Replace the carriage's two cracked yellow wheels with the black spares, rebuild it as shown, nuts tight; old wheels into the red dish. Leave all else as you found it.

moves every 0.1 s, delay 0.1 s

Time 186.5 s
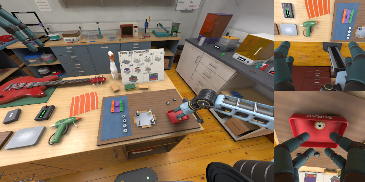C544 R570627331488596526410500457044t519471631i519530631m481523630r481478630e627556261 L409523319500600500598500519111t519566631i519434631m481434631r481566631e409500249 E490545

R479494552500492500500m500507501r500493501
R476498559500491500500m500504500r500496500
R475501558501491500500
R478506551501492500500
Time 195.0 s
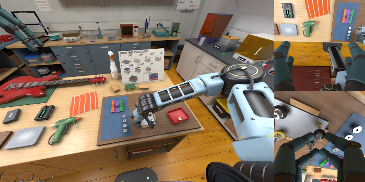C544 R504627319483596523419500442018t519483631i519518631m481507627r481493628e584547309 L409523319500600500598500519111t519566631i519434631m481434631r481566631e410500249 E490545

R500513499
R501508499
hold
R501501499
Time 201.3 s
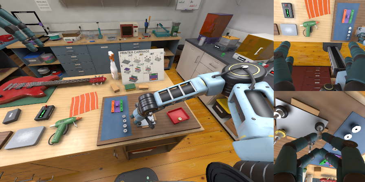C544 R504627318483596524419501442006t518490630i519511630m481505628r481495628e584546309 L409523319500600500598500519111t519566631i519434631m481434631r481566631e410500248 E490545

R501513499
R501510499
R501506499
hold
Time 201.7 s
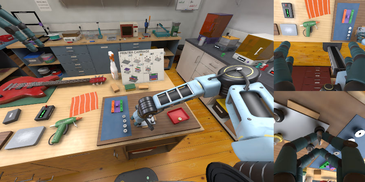C544 R504630318483596524419501442005t518489630i519511630m481505628r481495628e583548310 L409523319500600500598500519111t519566631i519434631m481434631r481566631e409500248 E490545

hold
hold
R501501499t500511495i500482491m500487493r500513493
R501499499t500504499i500494498m500496498r500504498
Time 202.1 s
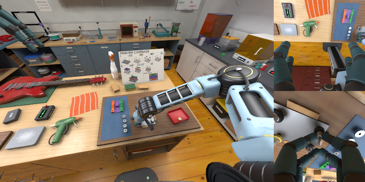C544 R504630319483596524419500442006t518489630i519511630m481505628r481495628e583548310 L409524319500600500598500519111t519566631i519434631m481434631r481566631e410500249 E490545

R501494499t500499500i500501500m500501500r500499500
R501486499t500497500i500503500m500503500r500497500
R500475499t500496500i500504500m500504500r500496500
R501467500
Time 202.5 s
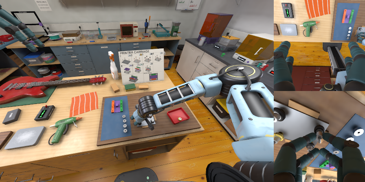C544 R504626318483596524419501442012t518486630i519514630m481508628r481492628e584546309 L409523319500600500598500519111t519566631i519434631m481434631r481566631e409500248 E490545

R505468504t500498500m500505501r500495501e509483494
R511474510t500498501i500502501m500506502r500494502
R522483520500499500500i500502500m500506502r500493502
R531490530t500498501m500505502
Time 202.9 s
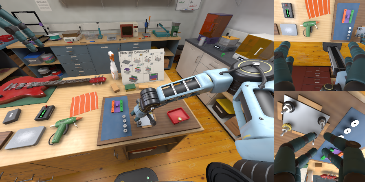C544 R507618322483596524419501441018t518483631i519517631m481514630r481486630e589542307 L409524319500600500598500519111t519566631i519434631m481434631r481566631e410500249 E490545

R537496537500498500500i500502500m500504501r500496501
R538502537500498500500t500499500
R532509531500498500500
R524516523
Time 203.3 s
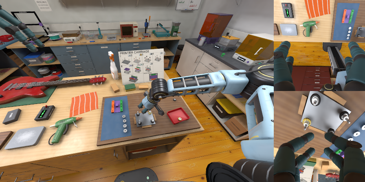C544 R517617332482596523420500440020t518482631i519518631m481518631r481482631e597543302 L409523319500600500598500519111t519566631i519434631m481434631r481566631e409500248 E490545

R514524513e503508499
R507530506
R503529502
R501523499
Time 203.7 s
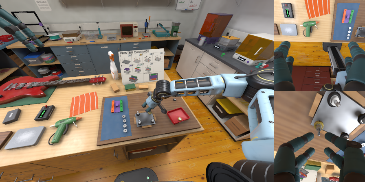C544 R521626337482596523421500439020t518482631i519518631m481518631r481482631e599546301 L409523319500600500598500519111t519566631i519434631m481434631r481566631e409500248 E490545

R501514499
hold
R500502498
hold
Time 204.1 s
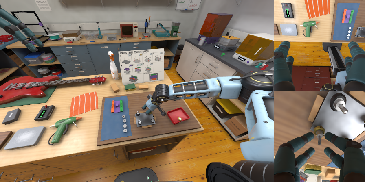C544 R522630337482596523421500439020t518482631i519518631m481518631r481482631e599548302 L409523319500600500598500519111t519566631i519434631m481434631r481566631e409500248 E490545

hold
hold
R500500499500502500500t500506500i500496500m500496500r500505500
R500500499500503500500
R500500499500503500500t500506500i500496500m500496500
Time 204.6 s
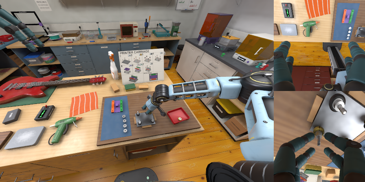C544 R521630337483596524420500440014t518486631i519516631m481516631r481485631e598548302 L409523319500600500598500519111t519566631i519434631m481434631r481566631e409500248 E490545

Ri500496500m500496500r500504500
Rt500500499i500496500m500496500
R500498499t500503498i500499499m500498499r500502499
R500493499t500506498i500495498m500495498r500506498
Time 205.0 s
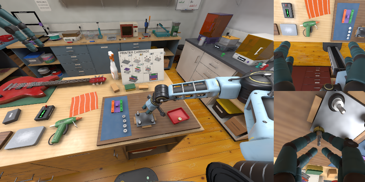C544 R521630337483596524419500442010t518487631i519513631m481512631r481488631e598548302 L409523319500600500598500519111t519566631i519434631m481434631r481566631e409500248 E490545

R500486499t500510497i500490496m500491496r500510496
R500476499t500509497i500489496m500491496r500510496
R500467498t500509497i500489496m500493497
R501462492r500506497e506484493
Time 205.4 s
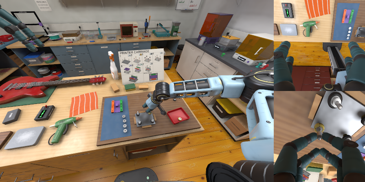C544 R522625337483596524419500442007t518489631i519512630m481507628r481494629e599547301 L409523319500600500598500519111t519566631i519434631m481434631r481566631e409500248 E490545

R502462484i500488495
R504472472
R505485463
R506500464
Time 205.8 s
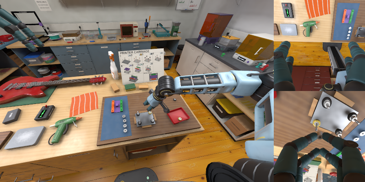C544 R523614330483595524419500442007t518490631i519512631m481507628r481495628e604542297 L409523319500600500598500519111t519566631i519434631m481434631r481566631e410500249 E490545

R505509471
R503513481
R501511490
hold
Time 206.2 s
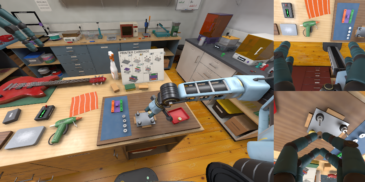C544 R524616323483596524419500442007t518490631i519512631m481507628r481495628e606543296 L409523319500600500598500519111t519566631i519434631m481434631r481566631e409500249 E490545

R500503498
hold
hold
hold
R502504498t500510496i500484493m500491496r500509496
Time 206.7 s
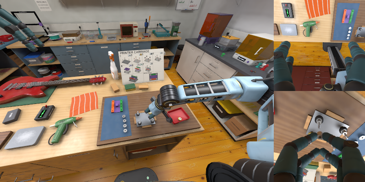C544 R524618323483596524419500442007t518490631i519512631m481507628r481495628e606544296 L409523319500600500598500519111t519566631i519434631m481434631r481566631e409500249 E490545

R503508498t500511495i500483492m500490495r500510495
R503510497
R502510498
R501508498
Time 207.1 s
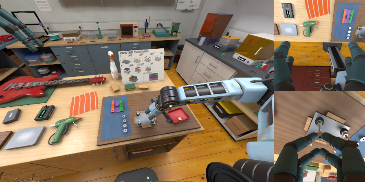C544 R525620322483596524419500442006t518490631i519512630m481506628r481495628e606545296 L409523319500600500598500519111t519566631i519434631m481434631r481566631e409500249 E490545

R501507499e498499502
R500505499i500482491m500490495r500511494
R500505499
R500507499m500489495
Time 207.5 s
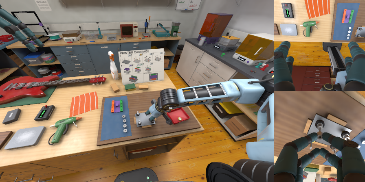C544 R525622322483596524419500442006t518490631i519512630m481506628r481495628e605545296 L409523319500600500598500519111t519566631i519434631m481434631r481566631e409500249 E490545

R500508499t500511495i500482491
R500510499
R501510499
R501509499
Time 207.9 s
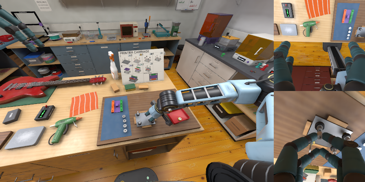C544 R525625322483596524419500442006t518490631i519512630m481506628r481495628e605546297 L409523319500600500598500519111t519566631i519434631m481434631r481566631e409500249 E490545

R500506499
R500503499
hold
hold
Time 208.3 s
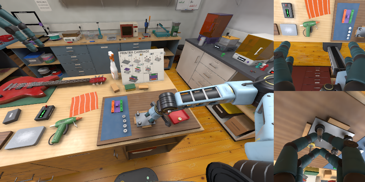C544 R525628322483596524419500442006t518490631i519512630m481506628r481495628e604547298 L409523319500600500598500519111t519566631i519434631m481434631r481566631e409500249 E490545

hold
Rt500509496i500486494m500492496r500508496
R500497499t500503499i500495498m500497499r500503499
R500485499t500499500i500501500m500501500r500499500
R500472500t500497500i500503500m500503500r500497500
R499468506t500495500i500505500m500505500r500495500
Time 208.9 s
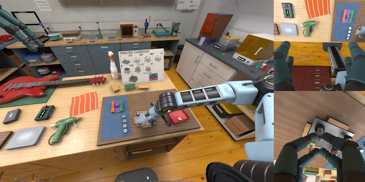C544 R525625322483596524419500442009t518488631i519514630m481508629r481493629e605546297 L409523319500600500598500519111t519566631i519434631m481434631r481566631e409500249 E490545

R497472514t500486499i500513500m500513501r500486501
R495482526500499500500t500489500i500510500m500513502r500486502e493490505
R493493536500498500500i500506500m500511502r500488502e485493511
R493505536500497500500r500493501
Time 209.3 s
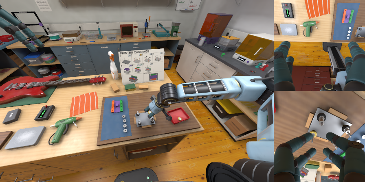C544 R524617326483596524419500441030t518477631i519523631m481518630r481483630e605544297 L409523319500600500598500519111t519566631i519434631m481434631r481566631e409500249 E490545

R494516529m500504501
R497529517
R499537508
R500537501
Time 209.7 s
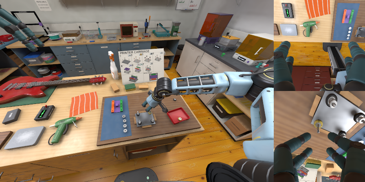C544 R522623337483596523420500439033t518476631i519524631m481524631r481476631e599545301 L409523319500600500598500519111t519566631i519434631m481434631r481566631e410499248 E490545

R500531499
R501520498
hold
hold
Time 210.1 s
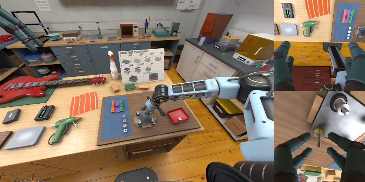C544 R521632337483596523421500439033t518476631i519524631m481524631r481476631e598549302 L409523319500600500598500519111t519566631i519434631m481434631r481566631e410500248 E490545

hold
R500500499
hold
R500500499500501500500t500510500i500490500m500495500r500504500
R500500499500502501500
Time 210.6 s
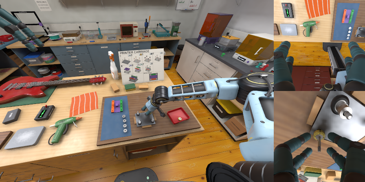C544 R522633337483596523421500439033t518476631i519524631m481524631r481476631e598549303 L409523319500600500598500519111t519566631i519434631m481434631r481566631e409500249 E490545

R500499499501503501500t500505500i500496500m500495500r500504500
Rt500499500i500501500m500495500r500504500
Rm500495500r500504501
Rr500504501
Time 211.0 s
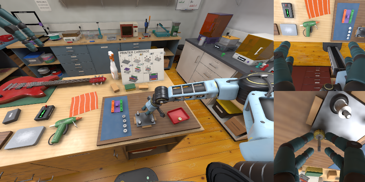C544 R521633337482595524419500441023t518481631i519520631m481518631r481481631e598549302 L409523319500600500598500519111t519566631i519434631m481434631r481566631e409500249 E490545

R500495499t500503499i500497499m500498499r500501499
R501487498t500506498i500492498m500494498r500505498
R501474498t500509497i500488496m500490496r500510496e502487497
R500460498t500509497i500487496m500490496r500510496
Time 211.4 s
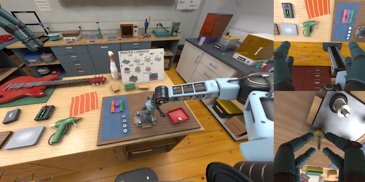C544 R522631337482595524419500442020t518482631i519518631m481513630r481485630e599548302 L409523319500600500598500519111t519566631i519434631m481434631r481566631e410499248 E490545

R504457498500501500500t500509497i500487496m500492497r500508497
R511464497t500509497
R524475496499503499500
R538485494499504500500m500498499
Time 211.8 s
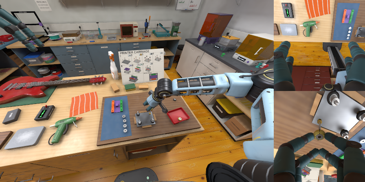C544 R523619337482595525418500442019t518483631i519518631m481506627r481492628e602544299 L409523319500600500598500519111t519566631i519434631m481434631r481566631e410500249 E490545

R552492492500506500500
R565497490500507500500
R571499489500508499500
R573501488499508499500
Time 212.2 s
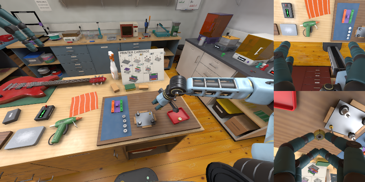C544 R541615335484595526415500448019t518483631i519518631m481506627r481493628e618547283 L409523319500600500598500519111t519566631i519434631m481434631r481566631e409500248 E490545

R566508489499507499500
R555518490500507499500
R540527493500506499500
R525531495500505499500
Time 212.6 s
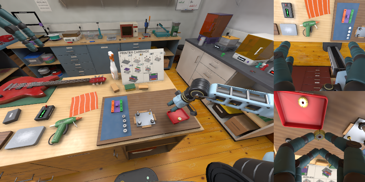C544 R559617333486595526411499454019t518483631i519518631m481506627r481493628e625552269 L409523319500600500598500519111t519566631i519434631m481434631r481566631e409500249 E490545

R513526497
R505516498500502499500
R502507498
hold
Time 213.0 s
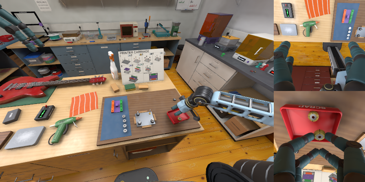C544 R566626332487595527409500458019t518483631i519518631m481506627r481493628e626554265 L409523319500600500598500519111t519566631i519434631m481434631r481566631e409500249 E490545

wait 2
Ri500486495r500502499
hold
R499499500
hold
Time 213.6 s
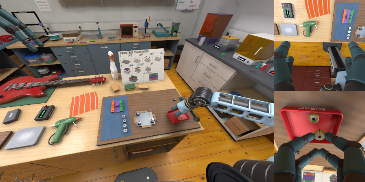C544 R566627332488596527409500458019t518483631i519518631m481506627r481492628e626554265 L409523319500600500598500519111t519566631i519434631m481434631r481566631e409500249 E490545

hold
hold
R500508499
R501516498
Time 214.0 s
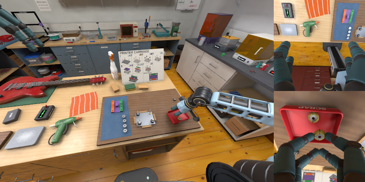C544 R566627332488596527409500458019t518483631i519518631m481506627r481492628e626554266 L409523319500600500598500519111t519566631i519434631m481434631r481566631e409500249 E490545

R501523498
R500524498
R500518499
hold
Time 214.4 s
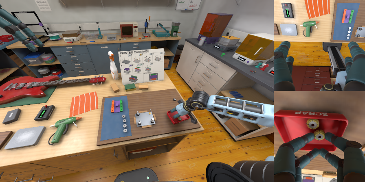C544 R566634332488596527409500458019t518483631i519518631m481506627r481492628e625555267 L409523319500600500598500519111t519566631i519434631m481434631r481566631e409500249 E490545

hold
hold
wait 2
R500500499t500504499i500493498m500499500r500501500
R500497499t500499500i500500501m500501500r500501500
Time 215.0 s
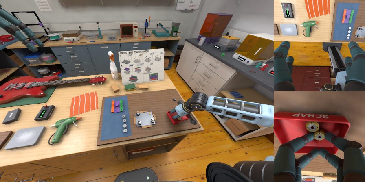C544 R566635332488596527409500458019t518483631i519518631m481506627r481492628e625555268 L409523319500600500598500519111t519566631i519434631m481434631r481566631e409500249 E490545

R500488498t500498500i500502500m500502500r500498500
R500477500t500496500i500504500m500504500r500496500
R501473506500499500500t500490500i500510500m500515502r500486502
R503476515500497500500t500486500i500515500m500522503r500479503
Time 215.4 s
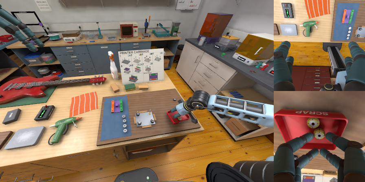C544 R566631332488596527409500458026t518479631i519521631m481509628r481490628e625555267 L409523319500600500598500519111t519566631i519434631m481434631r481566631e409500249 E490545

R506483531500495500500t500490500i500511500m500520502r500481502
R509490546500494500500i500506500m500513501r500487501
R512494560500492500500m500507501
R513497568500492500500
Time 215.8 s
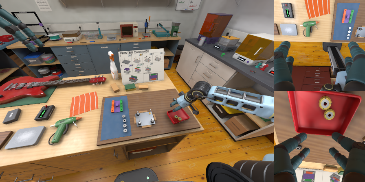C544 R569626346486596525412500452049t518468631i519533631m481531631r481469631e623553274 L409523319500600500598500519111t519566631i519434631m481434631r481566631e409500249 E490545

R513500567501492500500
R511505560501493500500m500501500r500499500e472495542
R509513545501494500500
R506519530502495500500
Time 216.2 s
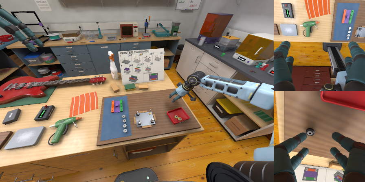C544 R572627364483596523416499445049t518467631i519533631m481532631r481468631e616551284 L409523319500600500598500519111t519566631i519434631m481434631r481566631e409500248 E490545

R504518516
R502513506
R501507501501499499500
hold
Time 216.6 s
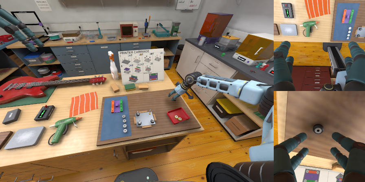C544 R573633370483596524418499442049t518467631i519533631m481533631r481468631e611553291 L409523319500600500598500519111t519566631i519434631m481434631r481566631e409500248 E490545

hold
hold
hold
R501506499t500512500i500488500m500488500r500511500
R502512499
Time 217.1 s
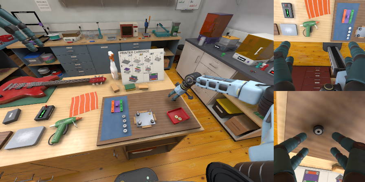C544 R573633370483596524419500442049t518468631i519533631m481532631r481468631e611553291 L409523319500600500598500519111t519566631i519434631m481434631r481566631e409500248 E490545

R502512499t500512500i500488500m500488500r500512500
R501508498t500505500i500492500m500489500r500511500
Rt500505500i500494500m500495500r500504500
Rt500505500i500494500m500495500r500504500
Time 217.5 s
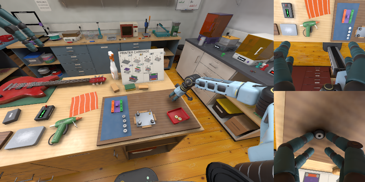C544 R574636370483596524419500442023t518481631i519520631m481518631r481482631e611554292 L409523319500600500598500519111t519566631i519434631m481434631r481566631e409500249 E490545

Rt500502500i500496499m500497499
Rt500504498i500491497m500492497r500507498
Rt500507497i500486495m500489496r500511496
Ri500485495m500490496r500510496
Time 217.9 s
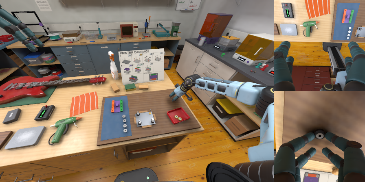C544 R574636370483596524419500442019t518484631i519519631m481510629r481489629e611554292 L409523319500600500598500519111t519566631i519434631m481434631r481566631e410500249 E490545

Rt500508497i500485495m500492497r500508497
R501501499
R501498499
R501492499
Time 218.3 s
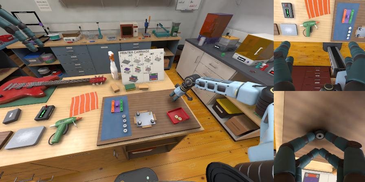C544 R574636370483596524419500442018t518484630i519518631m481506628r481493628e611554292 L409523319500600500598500519111t519566631i519434631m481434631r481566631e410500249 E490545

R500481499
R498468498t500505499i500489497m500500501r500500501
R493454495t500503499i500493498m500504501r500496501
R487446492t500504499i500492498m500503501r500498501
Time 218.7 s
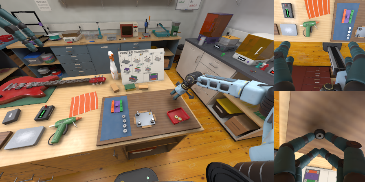C544 R573630370483596524419500442019t518483631i519518631m481506628r481492628e612552290 L409523319500600500598500519111t519566631i519434631m481434631r481566631e409500248 E490545

R476449486t500505498i500491497m500501500r500499500
R463460479500500500500t500507498i500490497m500498499r500502499
R451475472i500488496m500496499r500504499e499489500
R441487467t500508497i500487495m500495498r500505498e494489506
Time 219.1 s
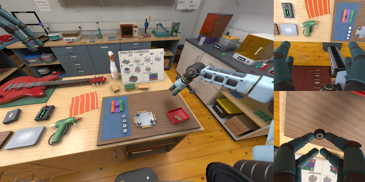C544 R565615365483595524418500442019t518483631i519518631m481508628r481491628e614548287 L409523319500600500598500519111t519566631i519434631m481434631r481566631e409500249 E490545

R435495463t500509497i500485495m500495498r500505498
R433498462
R433499461
R434500462
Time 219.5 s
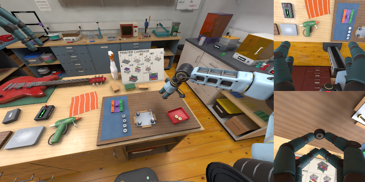C544 R545612354484596525418501442018t518484631i519518631m481506628r481493628e612545290 L409523319500600500598500519111t519566631i519434631m481434631r481566631e410499249 E490545

R439501464
R447503468
R459508475
R472512483e481499515
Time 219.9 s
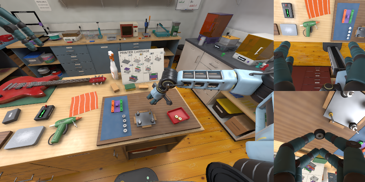C544 R526613342484596524418501442018t518484631i519518631m481506628r481493628e604543297 L409523319500600500598500519111t519566631i519434631m481434631r481566631e410499249 E490545

R484512490t500507498i500487496m500498499r500502499
R493510494t500505499i500491497m500502501r500498501
R498507497t500504499i500493498m500503501r500497501
Rm500503501r500497501
